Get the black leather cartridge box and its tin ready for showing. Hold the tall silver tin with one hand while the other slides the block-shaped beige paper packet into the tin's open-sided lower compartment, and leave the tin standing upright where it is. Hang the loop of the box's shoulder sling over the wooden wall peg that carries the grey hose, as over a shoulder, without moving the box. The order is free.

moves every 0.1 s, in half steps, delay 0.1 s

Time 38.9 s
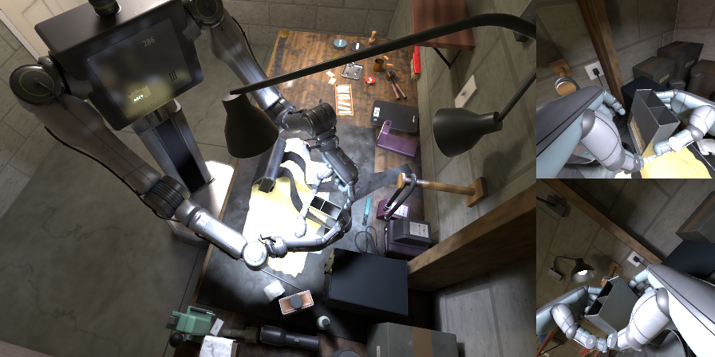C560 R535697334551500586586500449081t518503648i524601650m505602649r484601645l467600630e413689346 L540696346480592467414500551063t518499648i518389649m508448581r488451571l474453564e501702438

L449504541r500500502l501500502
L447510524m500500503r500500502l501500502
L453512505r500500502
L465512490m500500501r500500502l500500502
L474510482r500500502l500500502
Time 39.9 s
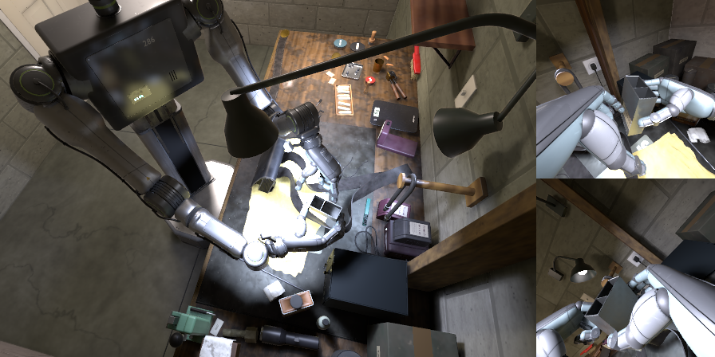C560 R535697334551500586586500449081t518503648i524601650m505602649r484601645l467600630e413689346 L529700349480592467414500551070t518505648i518385649m508448588r488452578l475454571e491709438

L497498499
hold
hold
R495494503498500501500 L503490510498500501500
L508482519
R495494503495500503500t501521499m499494499r501496499 L517472527495500503500
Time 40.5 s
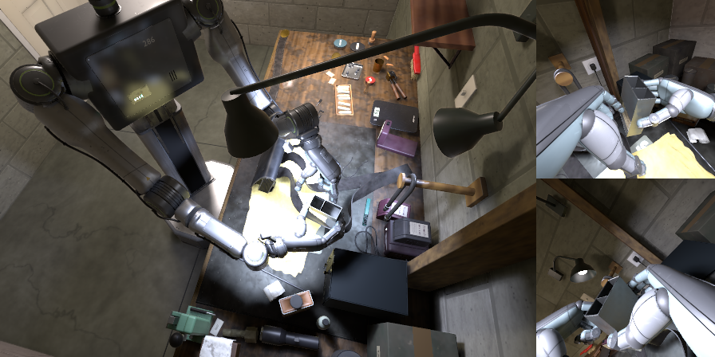C560 R534697334551500586586500449081t518503648i524601650m505602649r484601645l467600630e413689346 L529699349480592466414500551070t518505648i518385649m508448588r488452578l475454571e491709438

R495494503494500506500 L523462526493500504500
R496494502492500507500 L527452508489500506500
R496492502489500506500 L528444489488500507500
R496492502488500507500 L529442473489500508500
R494492501486500508500 L529440466489500508500
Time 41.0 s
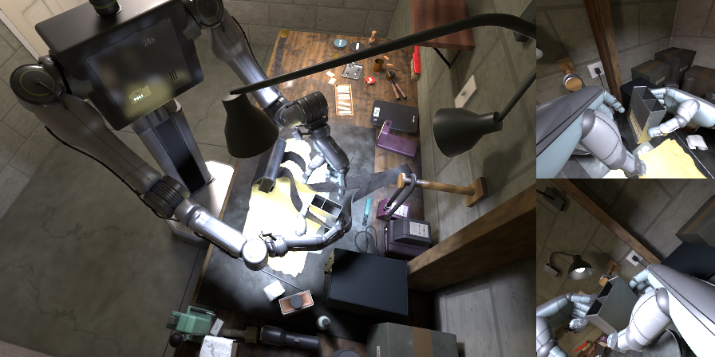C560 R535697334551507586586500449080t518503648i524601650m504601649r485601644l467600630e412690347 L534691351477589461414500551070t518505648i518385649m508448588r488452578l475454571e500705442

R494492501486500508500 L525446462486500508500
R494492501486500508500 L519452460486500508500
R495492503488500507500 L506472460488500507500
R495492503489500506500 L494490460489500506500
R495494503493500504500 L484506463491500505500
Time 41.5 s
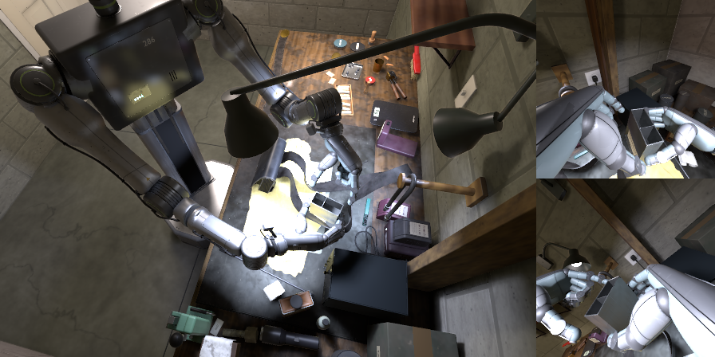C560 R534697334551517584586500449080t518503648i524601650m504601649r485601644l467600630e412691347 L538683343472584454414499552070t518504648i518385649m508448588r488452578l475454571e508697440

R496494502495500503500 L478512464t500498500i500501500
L478514468t500495500i500505500
L479512475t500492500i500508500
L484508484t499490500i500510500
Lt499490500i500510500
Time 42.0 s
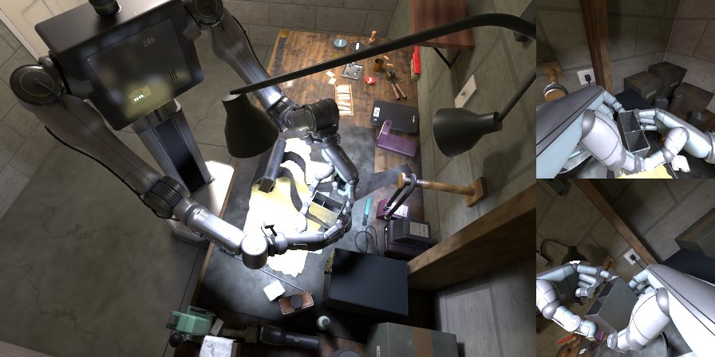C560 R535697334550521584586500449080t518503648i524601650m504601649r485601644l467600630e412691347 L535685336470582452414499552060t518498648i518391649m508448588r488452578l475454571e504699435

Lt500498500i500501500
Lt501492501i501507501m500500497r500500498l500499498
Lt501483500i501515500m500500496r500500496l501500497
Lt501479500i501520500l501499497
Lm500500496r500500496l501499497
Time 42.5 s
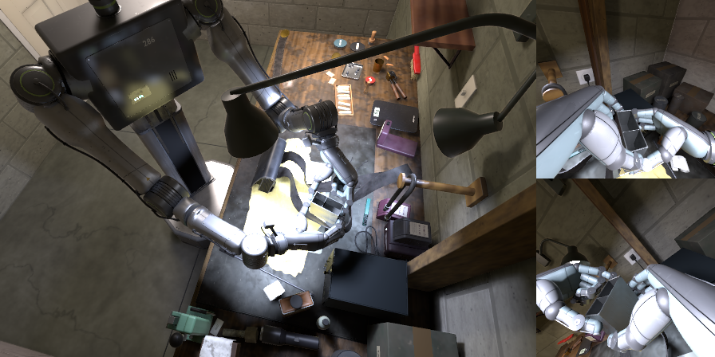C560 R535697334550521584586500449080t518503648i524601650m504601649r485601644l467600630e412691347 L535686335470582451414500552054t518494648i518396650m508448585r489452576l475453568e502699434

Lt501477499i501521499m500500496r500500497l501499497
Lm500500496r500500497l500500497
Lm500500496r500499497l500500497
R493494504i501488499
R491492505 Lm500500497r499499497l500499497
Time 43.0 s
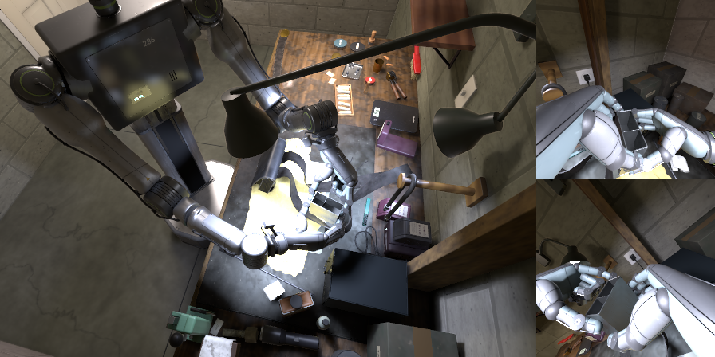C560 R535697334550521584586500449080t518503648i524601650m504601649r485601644l467600630e412691347 L535686335470582451414500552054t518494648i517396650m508448579r489452571l475452564e502699434

R491492505 Lm500500497r499499497
hold
Lm500499498r500499498l500499499
hold
hold
R496496502 Li502520499r500498499
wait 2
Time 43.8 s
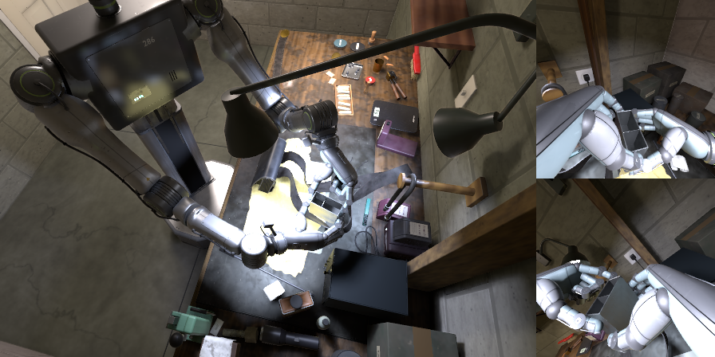C560 R534696335550521584586500449080t518504648i524602649m504602649r485601644l467600630e411691347 L535685335470582452414499552055t518494648i518397650m508447575r488449566l474451561e502699434

hold
hold
R495496503
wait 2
Rt500516501i501490500m501495500r500497500
Rt500506500i500496500m500498500r500499500
Rt500499500i500501500m499500500r500501500
Rm500501500l500501500
Rt500499500i500501500r500501500l500502500 L497496499
Rm500501500r500501500l500502500
Rt500498500i500502500m500502500r500503500l500502500
Rt500495500i500508500m500508500r500508500l500507499
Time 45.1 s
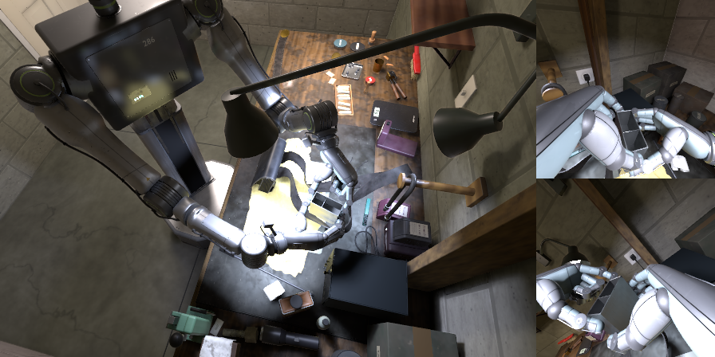C560 R534696335550521584586500449085t517502648i524604649m504604649r485603644l467602630e411691347 L535686335470582452414499551054t518494648i518397650m508447575r488449566l474451561e502699434

Rt500492500i500512500m501512500r500512500l500512497
R496498500t500491500i500511500m501512500r500513500l500514495
Rt500495500
Rt501499500
hold
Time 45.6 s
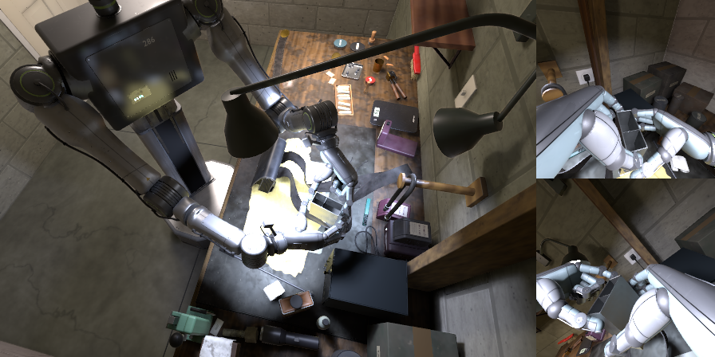C560 R534697335550521584586500449109t517491648i525618649m505618650r485619644l467617625e411691347 L535686335470582451414500551054t517494648i518397650m508447575r488449566l474451561e502699434

Rt500501500
R496496500
R488490491 L502494508
R480486479 L507490517500498500500
R471482468 L518490533500494500500
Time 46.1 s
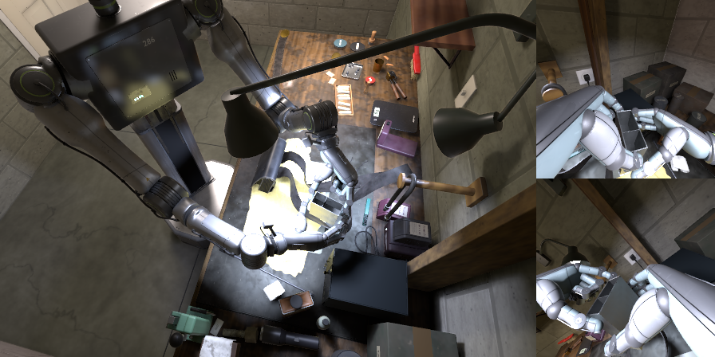C560 R534696334550521584586500449108t518493648i525618649m505619650r485619644l467618625e411691347 L535685336470582451414500551054t517494648i518397650m508447575r488449566l474451561e502699434

R469484460 L527492549500490500500
R467484456 L542504568502480499500
R468486454 L551514582504468500500
R467486447 L558524591505458502500
R469488442 L558532594505454502500
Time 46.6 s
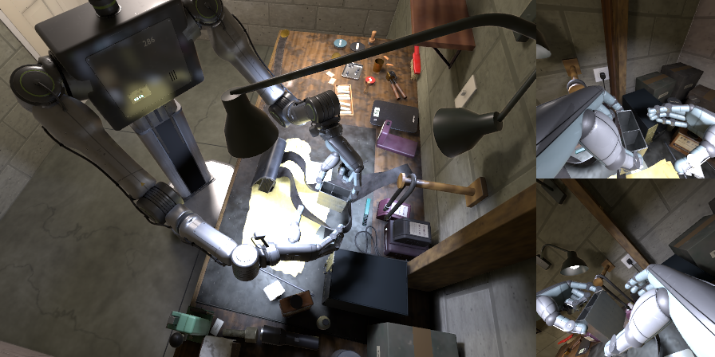C560 R528694325550521584586500449108t518493648i525618649m505619650r485619644l467618625e408690342 L543686347477583449409499540054t517494648i518397650m508447575r488449566l474451561e507700443

R473492442 L555536593504452500500
R480494450 L550540593504450500500
R486496466 L544540594502450499500
L541540596502450499500
L535538599502450499500
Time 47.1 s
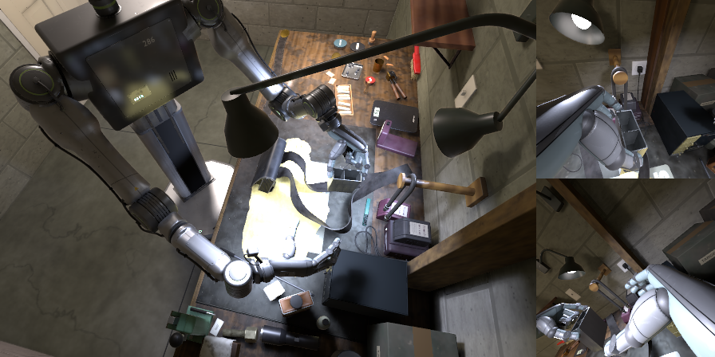C560 R525693315550521584586500449108t518493648i525618649m505619650r485620644l467618625e406686334 L554694365494584446400498508054t517494648i518397650m508447575r488449566l474451561e506706455

L532536601502448499500t503477499
L527536601501448497500
L523536601498448496500
L518536604498450496500
L514536606498450496500
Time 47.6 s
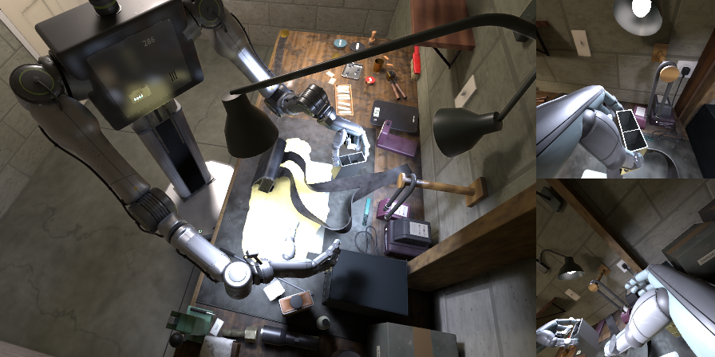C560 R525693315550521584586500449108t518493648i525618649m505619650r485620644l467618625e406685334 L562702385513583446404499474054t519494648i518397650m508447575r488449566l474451561e502712467

L509534609498450496500
L504534609497448495500
L500532609496448493500
L494534610496448493500
L489534610494450494500
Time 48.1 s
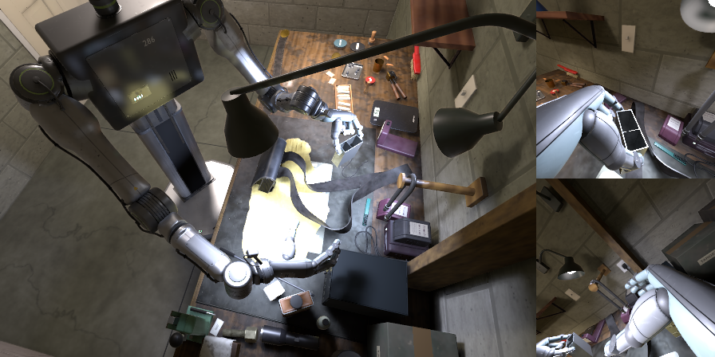C560 R525693315550521584586500449108t518493648i525618649m505619650r485620644l467618625e406685334 L565709407534581452418500442054t519494648i518397650m508447575r488449566l474451561e494718478

L486534612494450494500
L480536613493450492500
L476538615495450491500
L471542614495450491500
L468546613495450491500
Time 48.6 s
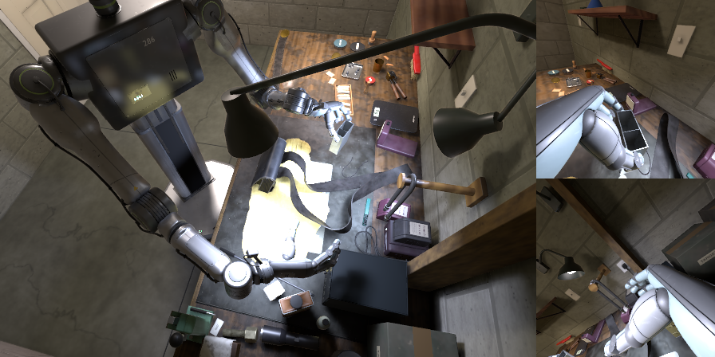C560 R525693315550521584586500449108t518493648i525618649m505619650r485620644l467618625e406685334 L563717430552577463442500419054t519494648i518397650m508447575r488449566l474451561e484723489

L463556609494450489500
L461564605494452489500
L464580590497458490500
L471590573498466492500
L479594550500476496500
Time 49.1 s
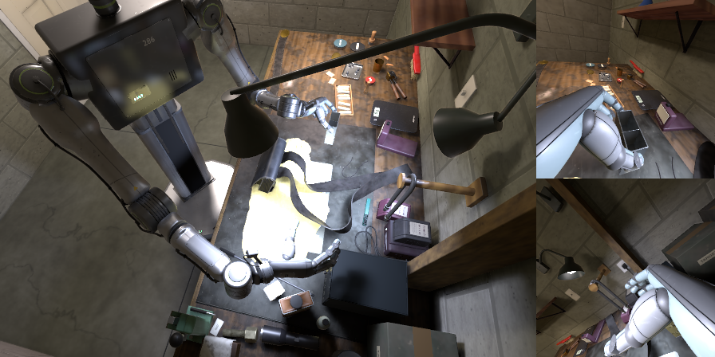C560 R525693315550521584586500449108t518493648i525618649m505619650r485620644l467618625e406685333 L557730451566572479470500404054t519494648i518397650m508447575r488449566l474451561e470728498

L488586529
L491568514
L494548506
L495528503499498498500
hold
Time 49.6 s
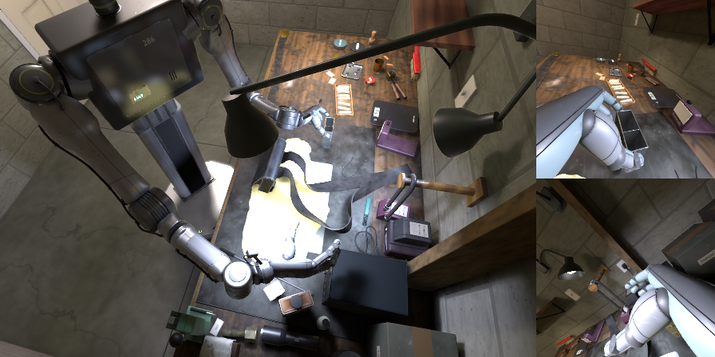C560 R525693315550521584586500449108t518493648i525618649m505619650r485620644l467618625e407685333 L555745456569571485478500402054t519494648i518397650m508447575r488449566l474451561e460730501

hold
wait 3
Lt500477499
R496498502
hold
hold
